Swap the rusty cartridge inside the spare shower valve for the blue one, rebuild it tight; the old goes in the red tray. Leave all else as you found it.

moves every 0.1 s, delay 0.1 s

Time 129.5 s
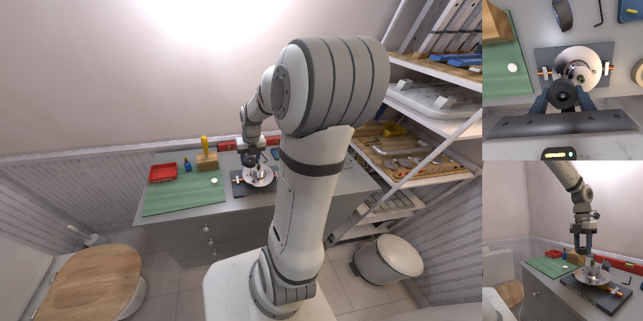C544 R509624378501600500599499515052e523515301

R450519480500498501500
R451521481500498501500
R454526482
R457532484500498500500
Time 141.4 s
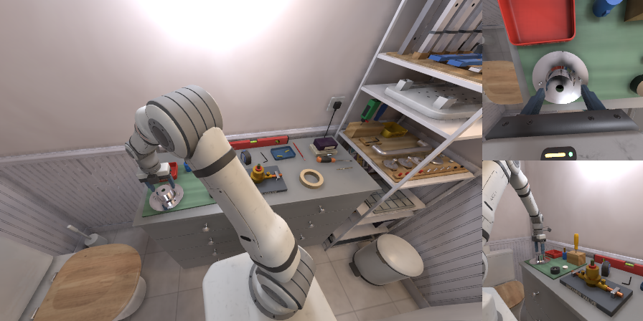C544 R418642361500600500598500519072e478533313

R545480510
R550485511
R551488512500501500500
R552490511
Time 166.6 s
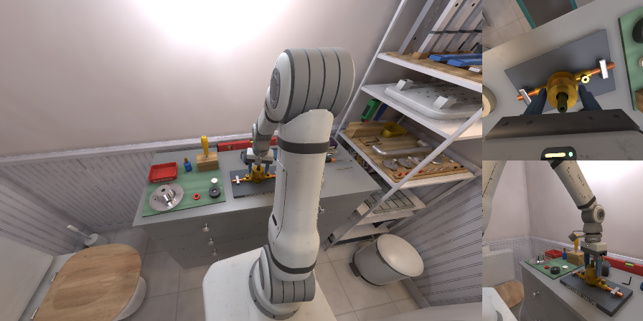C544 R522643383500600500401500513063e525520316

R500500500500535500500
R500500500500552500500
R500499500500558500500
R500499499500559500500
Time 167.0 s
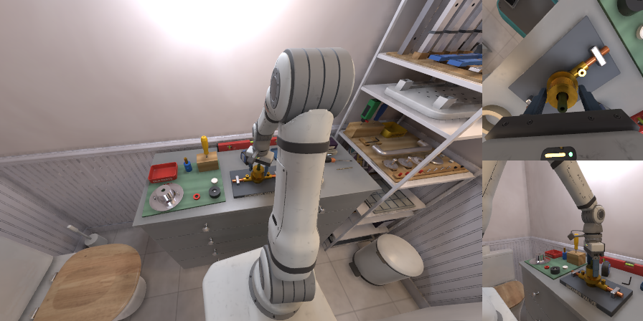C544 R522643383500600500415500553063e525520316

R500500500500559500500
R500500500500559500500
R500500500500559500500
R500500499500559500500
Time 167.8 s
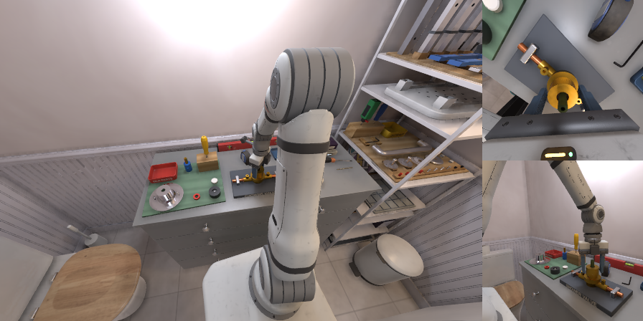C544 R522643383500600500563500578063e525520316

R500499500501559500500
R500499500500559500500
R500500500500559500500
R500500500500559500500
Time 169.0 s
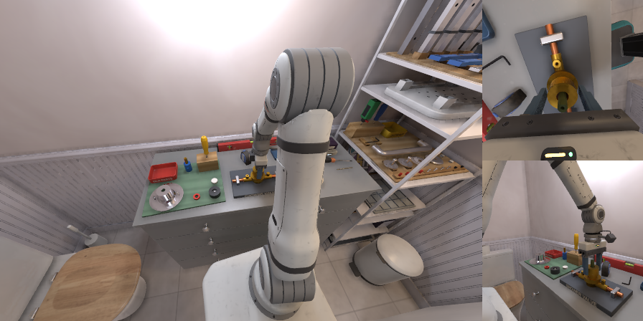C544 R522643383500600500492500400063e525520316

R500500500501559500500
R500500500501559499500
R500499500500559500500
R500499500500546500500
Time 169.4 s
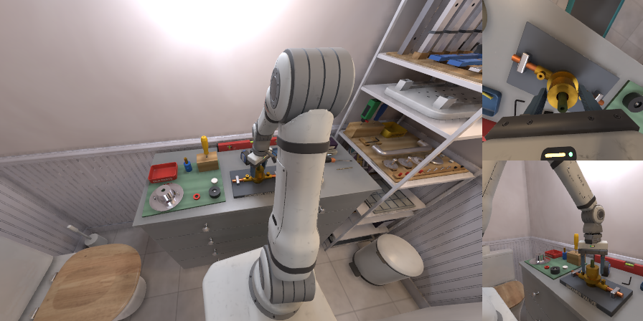C544 R522643383500600500420500440063e525520316

R500500500500524500500
hold
hold
hold
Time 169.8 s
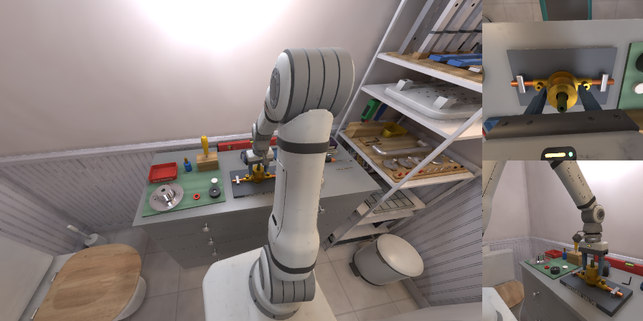C544 R522643383500600500402500479063e525520316

R500500500500500500460
R500500500500500500460
R500500500500500500460
R500499499500500500460
R500499499500500500460
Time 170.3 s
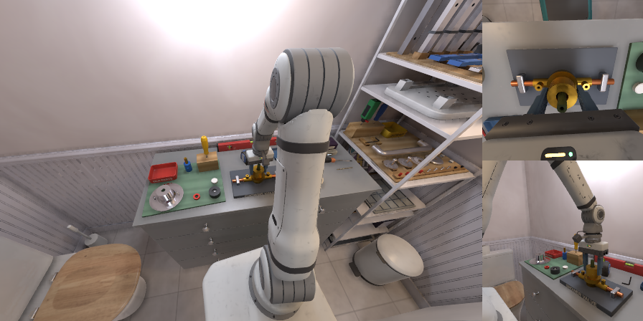C544 R522643383500600500402500479053e525520316

R500499499500500500490
R500499499500487500490
R500499499500464500490
R500499499500448500500
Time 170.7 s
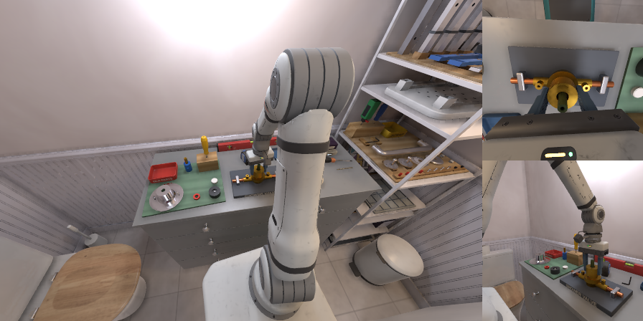C544 R522643383500600500406500466053e525520315

R500499499500442500500
R500499499500441500500
R500499499499441500500
R500499500499441500500
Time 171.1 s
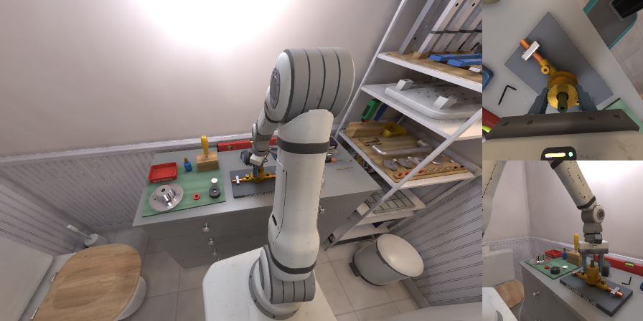C544 R522643383500600500461500408053e525520315

R500499500500441500500
R500499500499441500500
R500499500499441500500
R500499500500441500500
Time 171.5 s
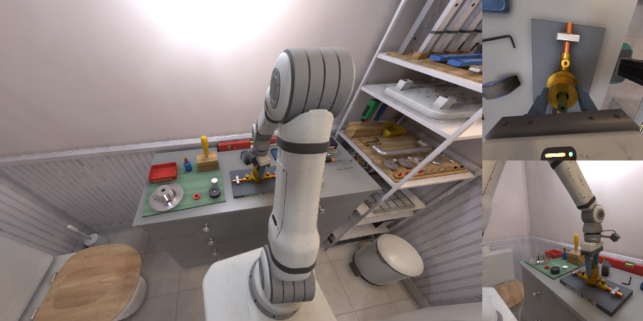C544 R522643383500600500543500410053e525520315

R500499500500441500500
R500499500500441500500
R500499500500441500500
R500499500500441499500
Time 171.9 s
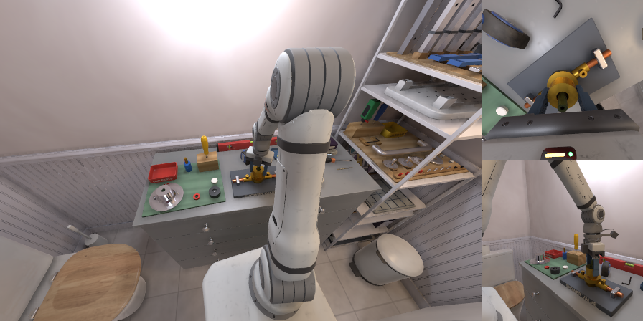C544 R522643383500600500596501473053e525520315

R500499500500441499500
R500499500500441500500
R499499500500441500500
R499499500500441500500
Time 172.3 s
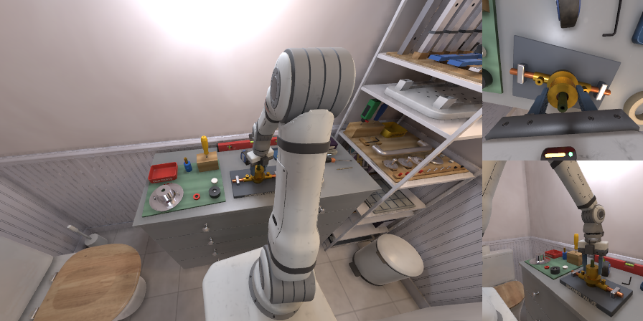C544 R523643383499600500584500554053e525520315

R499499500500441500500
R499499500500441500500
R499499500500441500500
R499499500500441500500
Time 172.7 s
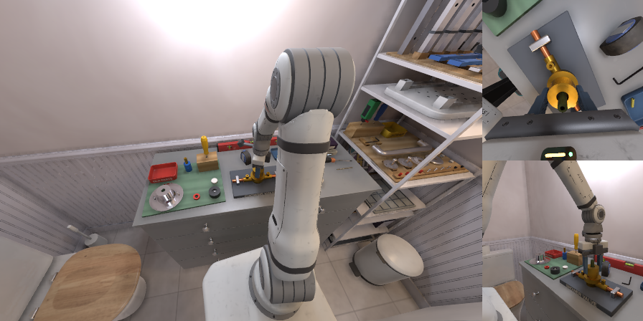C544 R523643383500600500515500599053e525520315

R499499500500441500500
R499499500500442500500
R499499500500442500500
R499499500500441500500
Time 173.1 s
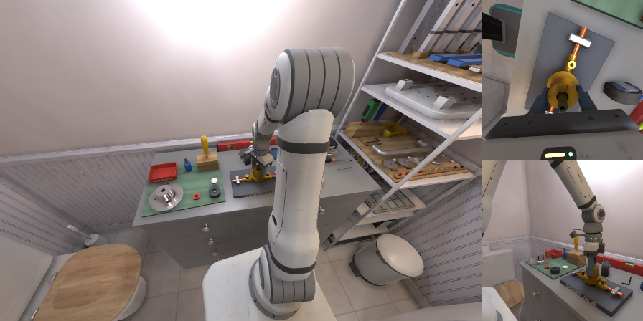C544 R523643383500600500436500577053e525520315

R499499499500441500500
R499499499500454500500
R499499499500476500500
hold
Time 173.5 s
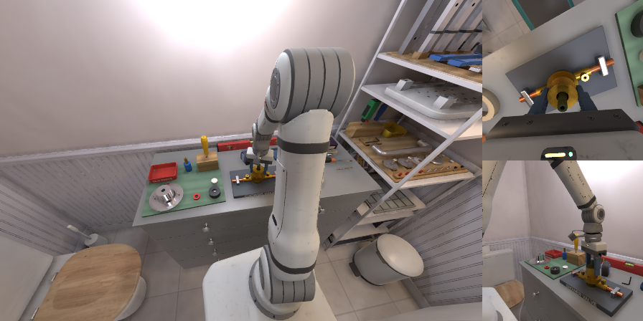C544 R522643383500600500401500515053e525520315

hold
hold
R500500500500500500500
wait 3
R500500500500500500510
hold
hold
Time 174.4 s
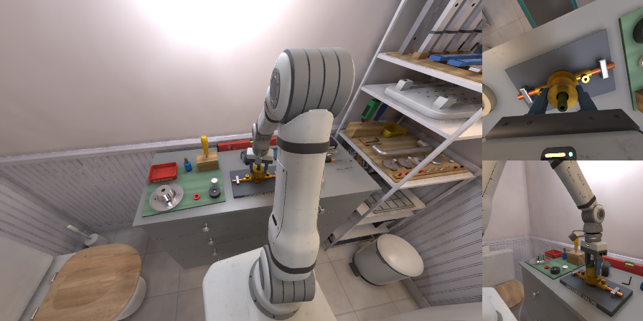C544 R523643383500600500401500512053e525520316

hold
hold
hold
R500499499500510500500
R500499499500532500500
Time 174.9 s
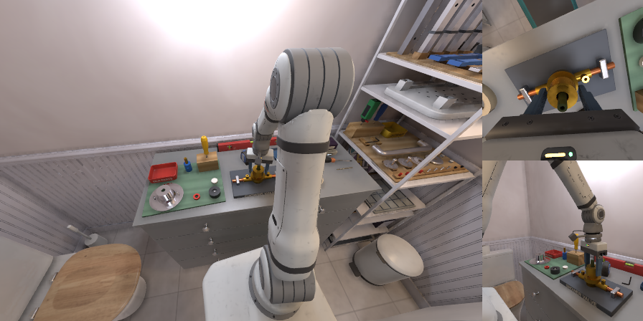C544 R523643383500600500401500512063e525520316

R500499499500551500500
R500500500500559500500
R500500500500561500500
R500500500500561500500
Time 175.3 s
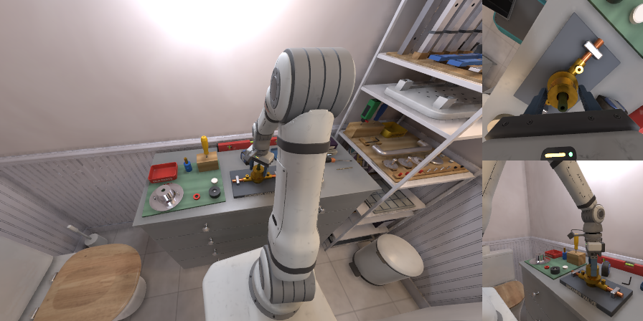C544 R522643383500600500426500568063e525520315

R500500500500561500500
R500500500500560500500
R500500500500560500500
R500500500500561500500
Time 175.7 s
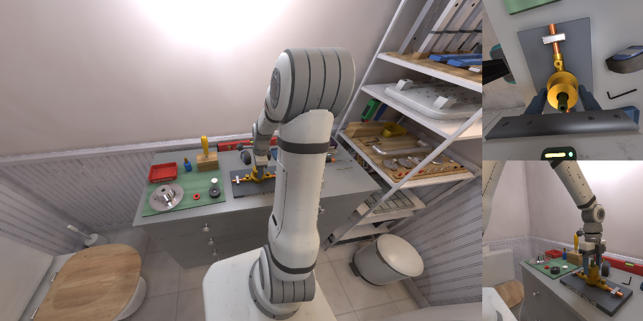C544 R522643383500600500505500600063e525520315

R500500500500552500500
R500500500500529500500
hold
R500499500500501500500
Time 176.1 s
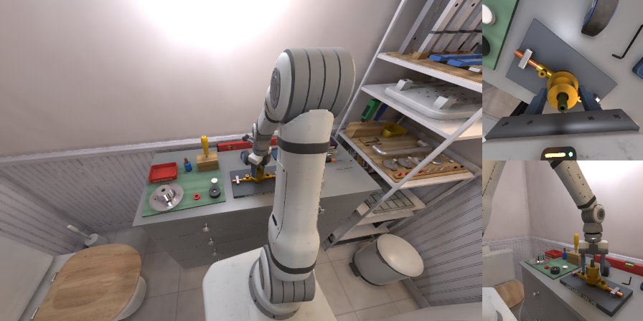C544 R522643383500600500567500574063e525520315

hold
hold
R500500500500500500460
R500500500500500500460
R500500499500500500460
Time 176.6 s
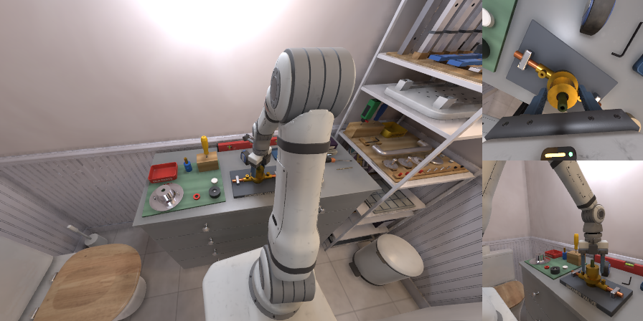C544 R522643383500600500568500573063e525520315

hold
R500500500500500500460
R500500500500500500490
R500500500500491500490
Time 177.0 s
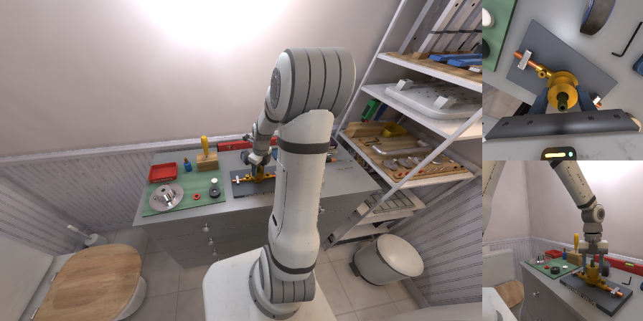C544 R522643383500600500568500573052e525520315

R500500500500468500490
R500500500500449500500
R500500500500441500500
R500500500500440500500
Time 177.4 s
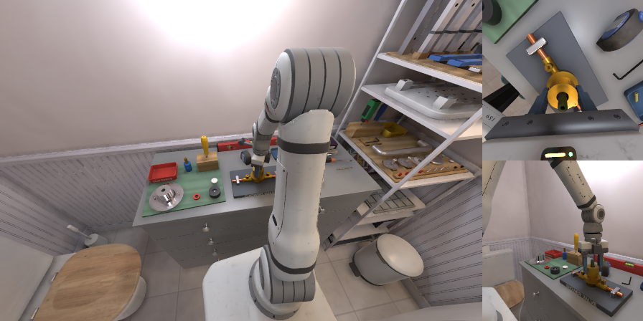C544 R523643383500600500524500597052e525520315

R500500500500439500500
R500500500500439500500
R500500500500439500500
R499500500500439500500
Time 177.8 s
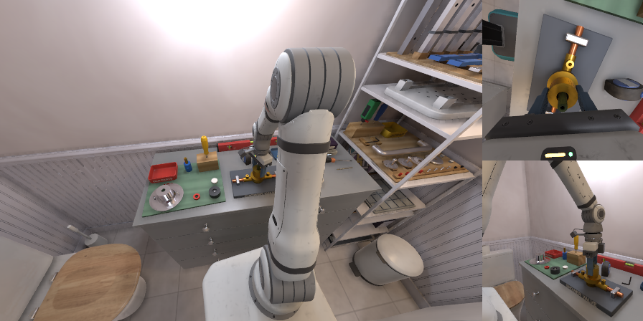C544 R523643383500600500441500581052e525520315

R499500500500439500500
R500500500500449500500
R500500500500471500500
hold
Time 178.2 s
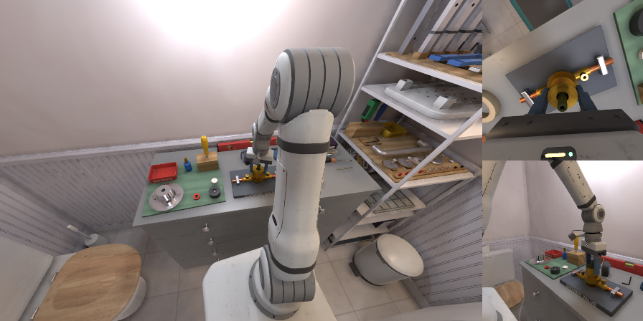C544 R522643383500600500401500516052e525520315

hold
R500492500
R500483500
R500470499
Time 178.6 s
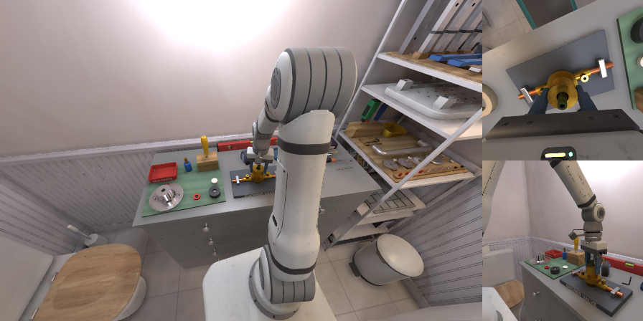C544 R522641383500600500401500513052e525519314

R500461500
R498460500
R494465500500501500500
R481476498500506500500
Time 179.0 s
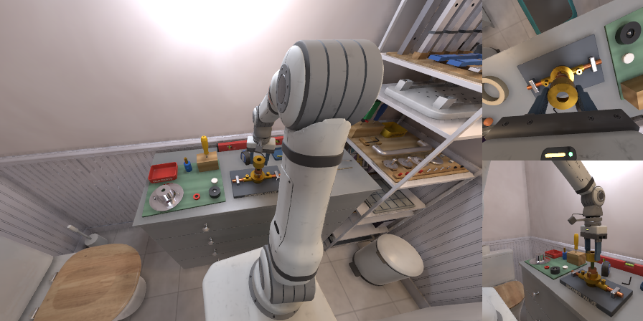C544 R522626383500600500401500513052e526516306

R467487497500515500500
R458498496500532500500
R455504496500546500500
R456507496500554500500
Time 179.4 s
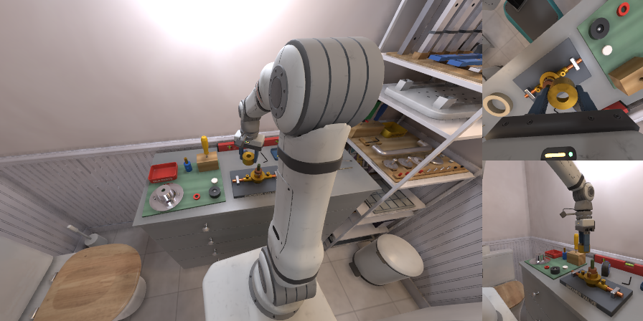C544 R508621382500600500410500544052e523515302

R457508496500556500500
R457509497500556501500
R458510496500556501500
R458511496500557500500
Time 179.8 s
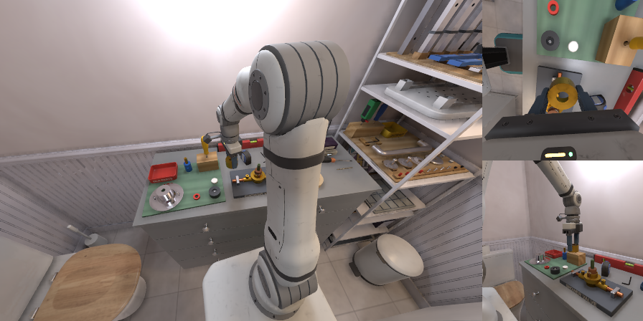C544 R489625380500600500469500595052e517517305

R458511496500557500500
R457511496501556501500
R458512496501556501500
R459513496500556500500
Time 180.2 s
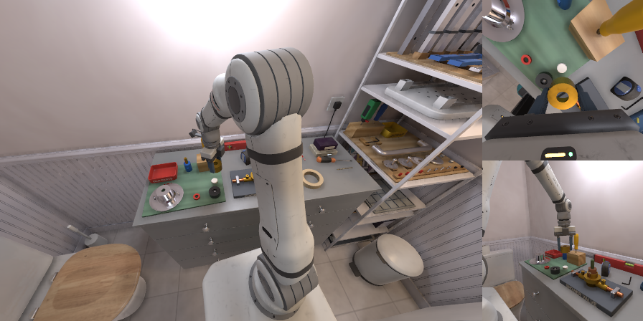C544 R472630379500600500547500588052e509519310

R460517496500555500500
R460523496500549501500
R461529496500540501500
R468537497500523501500
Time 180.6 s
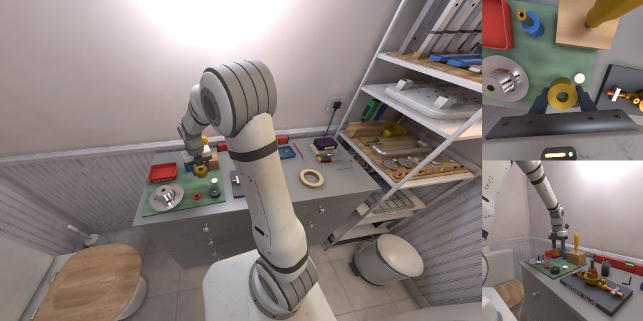C544 R455638377500600500594500533052e500524315

R478541498500509500500
R490535499
R497526500
R500517500
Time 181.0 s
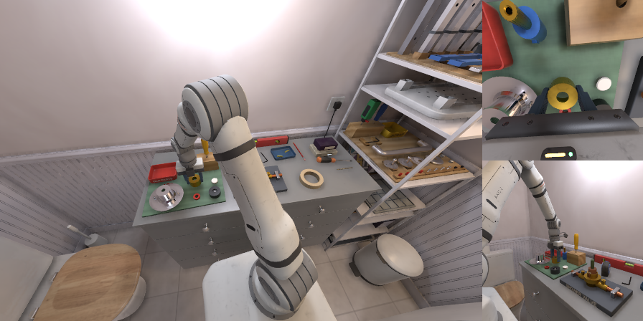C544 R447654377501600499598499520052e490531323

R500511499
hold
hold
R500502500500500500513
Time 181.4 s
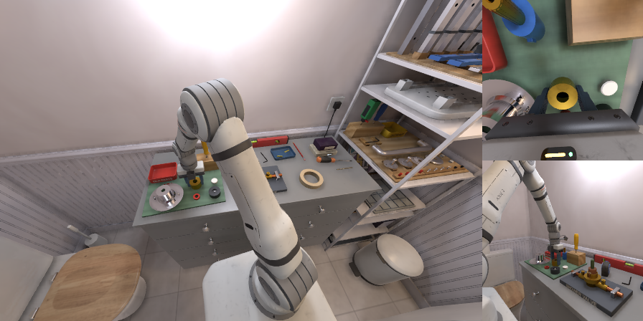C544 R446657377500600500598500520052e488534325

hold
hold
hold
R501497499
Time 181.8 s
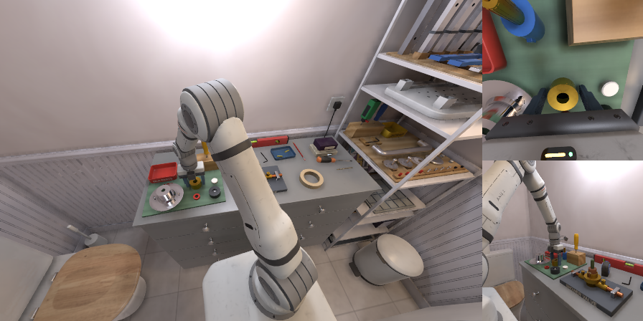C544 R446658377500600500598500520065e488534325

R501490500
R501480500
R501465500
R503454500
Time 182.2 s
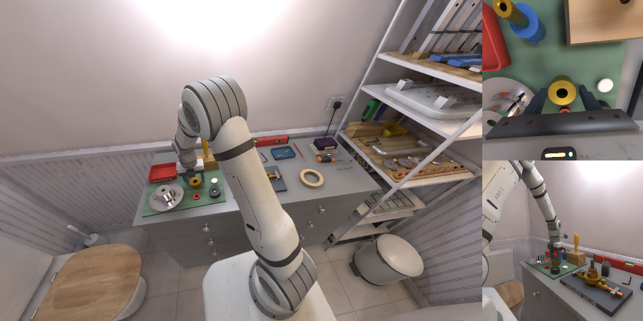C544 R447652377500600500598500520065e489532323

R510450501
R520452502
R531458503
R540466504500501500500
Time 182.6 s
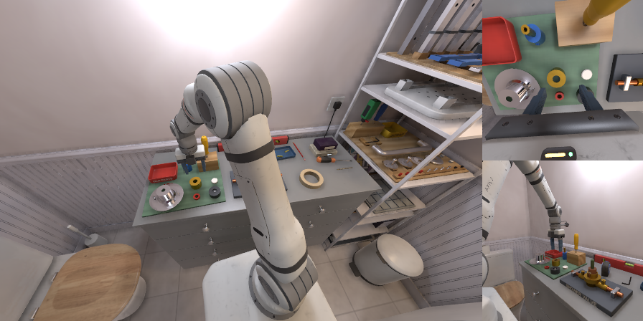C544 R453632377500600500598500520065e498524315

R547477504
R551485505500501500500
R554493504500502499500
R554497505
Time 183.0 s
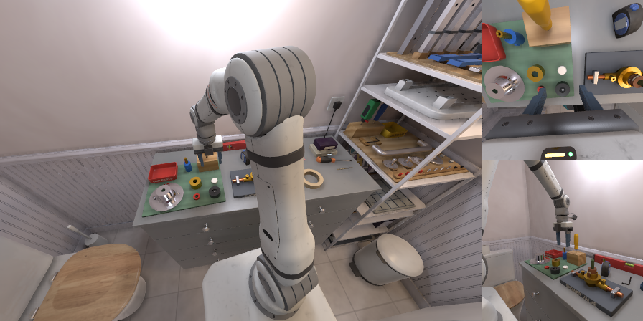C544 R472623379499600500598501518065e509518308

R554500505500501499500
R554500505500501500500
R554501505500502500500
R554502505
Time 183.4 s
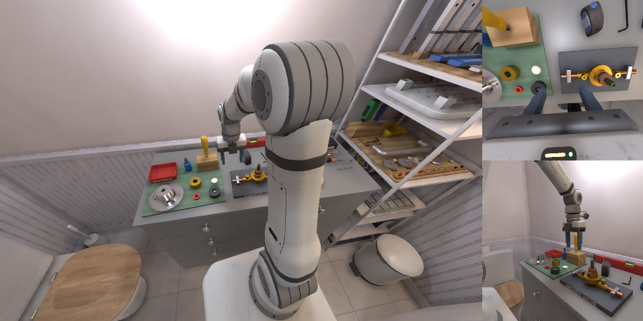C544 R495623381499600500599501516065e518516304

R552505505500501499500
R549507504
R539510503500501499500
R528512503
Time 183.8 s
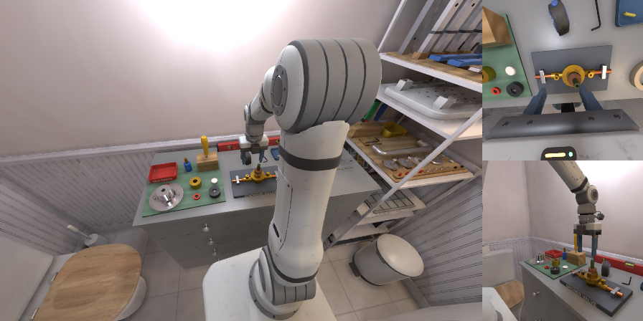C544 R516625382499600500599501515065e524516304

R515512502
R506509501
R501505500
hold
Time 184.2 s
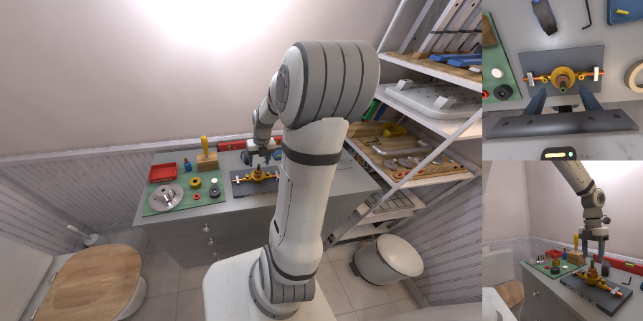C544 R522630383500600500599500514065e526516307

hold
R500499500
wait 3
R500510500500500500482
R501520501
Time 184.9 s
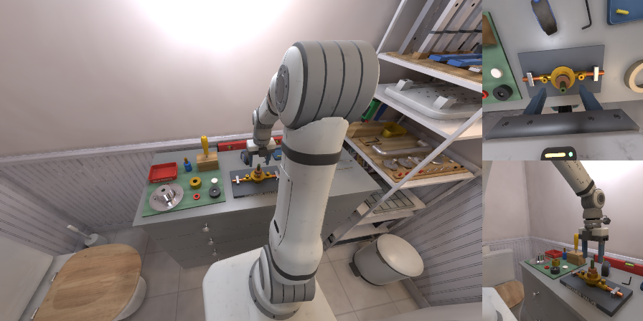C544 R522630383500600500599500514065e526517307

R501526501
R500524500
R500518499
R500512500
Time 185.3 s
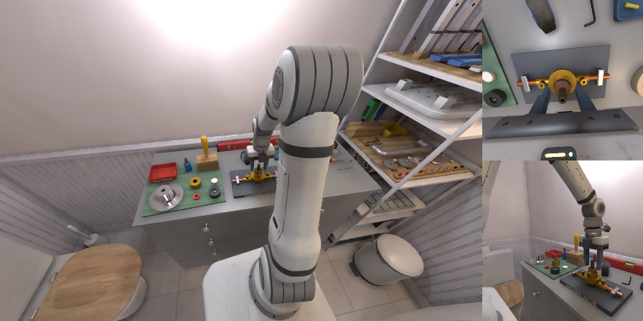C544 R522639383500600500599500514048e525519313

R500506500
hold
hold
hold
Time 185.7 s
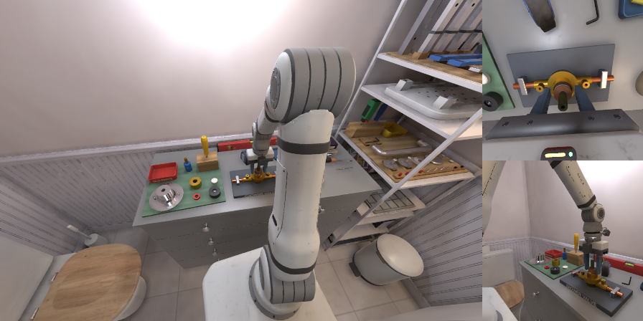C544 R522642383500600500599500514047e525520315

hold
R500500500500500500460
R500500500500500500460
R500500500500500500460
R500499500500500500460
R500499500500500500463
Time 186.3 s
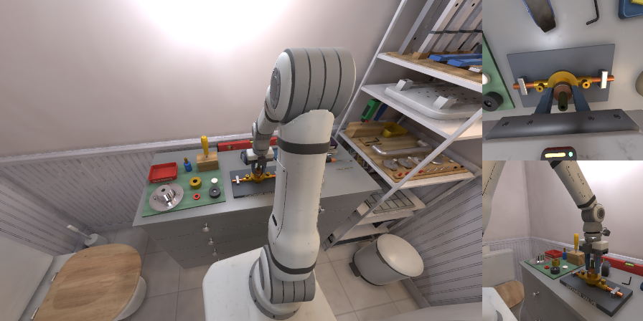C544 R522642383500600500599500514035e525520315

hold
R500495500
R500487500
R500477500
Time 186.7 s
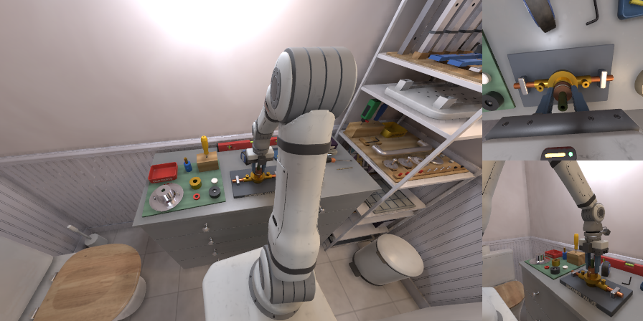C544 R522641383500600500599500514034e525519314

R500470500
R494470499
R482473499
R466480498
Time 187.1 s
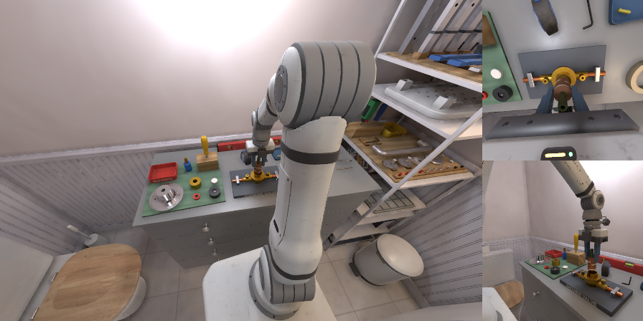C544 R521629383500600500599500514034e525517308

R453487497
R445494496500499500500
R443498497
R442501496500499501500
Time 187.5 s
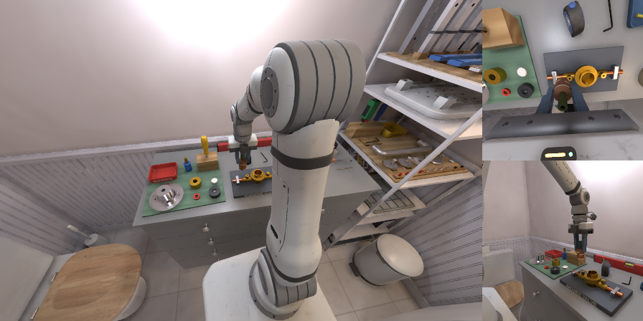C544 R501624382501600500599499515034e521516305

R442502497500499501500
R442502497
R442502497500499501500
R442503498500499501500
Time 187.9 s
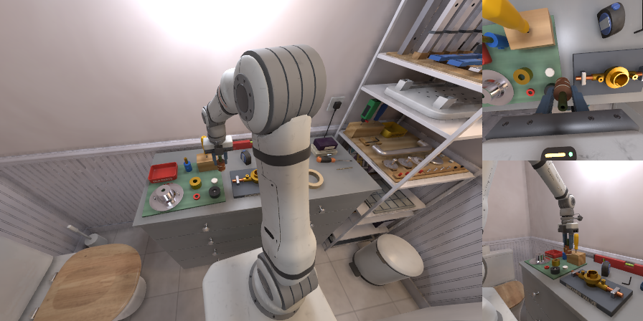C544 R476625381501600500599499516034e512518308

R443503500
R442503503500499500500
R442502506
R443502508500499501500
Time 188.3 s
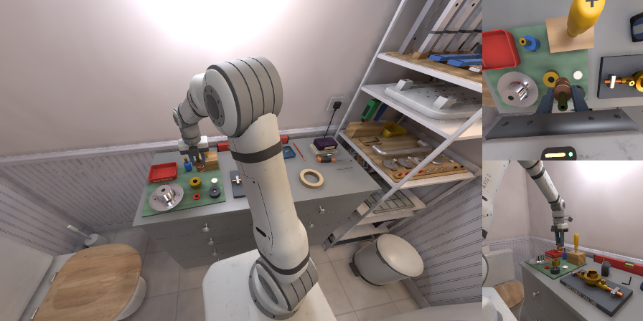C544 R452626381501600500598499517034e501523313

R443503510500499501500
R444503512
R444503515
R445505516500499501500
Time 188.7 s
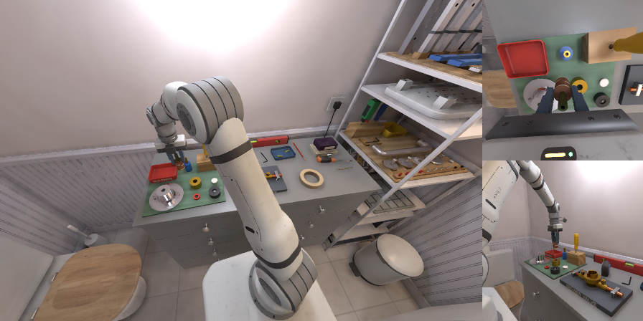C544 R429627386501600500598499518034e488531321

R446508516
R453512513
R465516510
R479516506
